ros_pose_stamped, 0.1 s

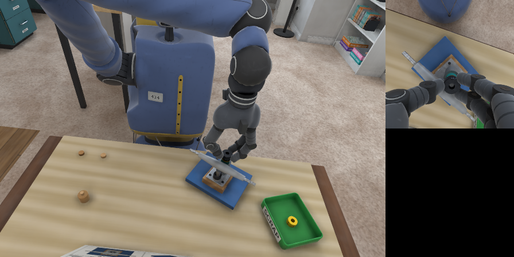R 574 192 134, -1 0 -100, -18 98 0, 17, tips 0 -20 176, 15 20 177, -15 19 178. Camera 1000 58 625, -72 6 -69, 0 100 8
pose: {position: {x: 0.5735, y: 0.1918, z: 0.1337}, orientation: {x: 0.092, y: -0.996, z: -0.002, w: 0.005}}
gripper: {position: 0.0167}
thumb: {thumb_x: 0.0000, thumb_y: -0.0197, thumb_z: 0.1755}
index: {index_x: 0.0152, index_y: 0.0204, index_z: 0.1772}
middle: {middle_x: -0.0152, middle_y: 0.0186, middle_z: 0.1780}

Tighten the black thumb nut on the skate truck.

pose: {position: {x: 0.5719, y: 0.1922, z: 0.1341}, orientation: {x: -0.129, y: -0.992, z: 0.002, w: 0.004}}
gripper: {position: 0.0022}
thumb: {thumb_x: 0.0000, thumb_y: -0.0082, thumb_z: 0.1709}
index: {index_x: 0.0152, index_y: 0.0120, index_z: 0.1745}
middle: {middle_x: -0.0152, middle_y: 0.0072, middle_z: 0.1740}
